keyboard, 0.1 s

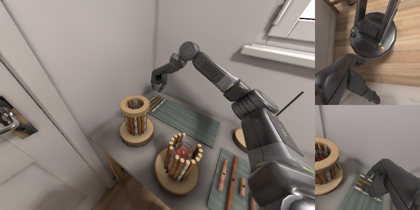R 20 307 483, -11 98 -18, -85 1 53, 6, tips 15 32 124, 15 62 126, 7 43 74, -10 40 66, -21 39 59. L -298 632 -65, -48 88 -4, -88 -48 2, 96, tips 15 12 123, 21 -106 124, 4 -106 125, -13 -107 122, -28 -104 102. Base. Head -24 32. Camera 1271, 4 65 76, 100 -7 0

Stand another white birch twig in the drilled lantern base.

R> f14 w3
